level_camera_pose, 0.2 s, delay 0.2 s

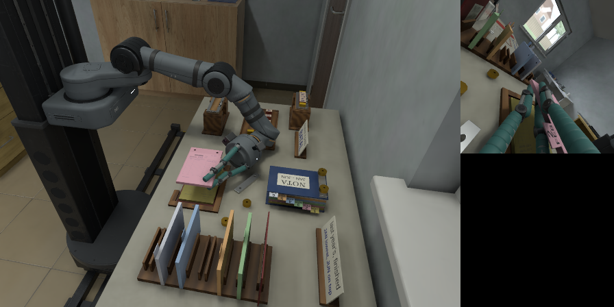R -53 584 612, -62 1 -79, 0 -100 -1, 14. Base. Camera 655, 1 62 78, 100 -2 0
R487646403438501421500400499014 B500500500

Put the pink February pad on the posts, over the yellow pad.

R487653403439511422492401493000
